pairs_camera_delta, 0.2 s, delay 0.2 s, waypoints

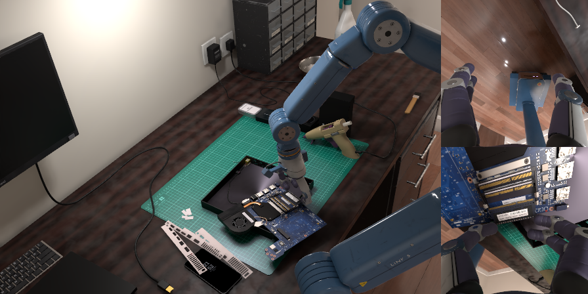R 214 131 1293, 24 78 58, -38 -47 80, 50, tips 0 -35 132, 12 36 132, -12 27 130. L 174 385 830, 10 78 61, -14 -60 79, 126, tips 0 75 145, 12 -74 147, -12 -74 147. Camera 958, -10 -78 -61

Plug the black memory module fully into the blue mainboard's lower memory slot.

R: position x=+3 y=-6 z=-5 rotation rx=+5.5 ry=+1.1 rz=-4.0 grip=-15 thumb thumb_x=+0 thumb_y=+6 thumb_z=-2 index index_x=+0 index_y=-9 index_z=-3 middle middle_x=+0 middle_y=+0 middle_z=+0 | L: position x=+0 y=+1 z=+1
